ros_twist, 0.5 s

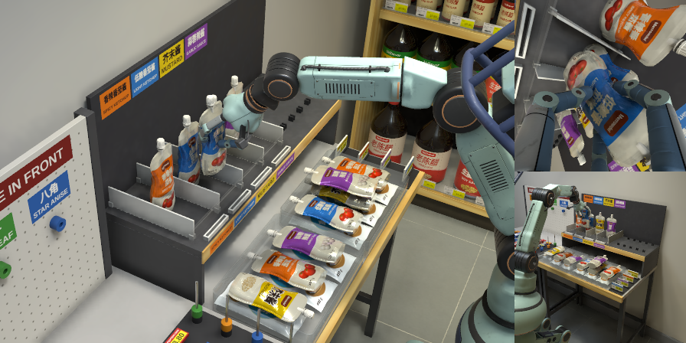R 657 122 337, 62 -1 -79, 79 0 62, 38, tips 0 -20 145, 26 12 147, -29 14 147. Base. Camera 8 1260 1214, 34 -72 -60, -89 -46 4

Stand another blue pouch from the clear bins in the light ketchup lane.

twist: {linear: {x: 0.029, y: 0.001, z: -0.071}, angular: {x: 0.01, y: 0.00, z: 0.18}}
gripper: {position: 0.023}
thumb: {thumb_x: 0.000, thumb_y: 0.000, thumb_z: 0.000}
index: {index_x: 0.000, index_y: 0.000, index_z: 0.000}
middle: {middle_x: 0.000, middle_y: 0.000, middle_z: 0.000}
cmd_vel: {linear: {x: 0.000, y: 0.000}, angular: {z: 0.000}}
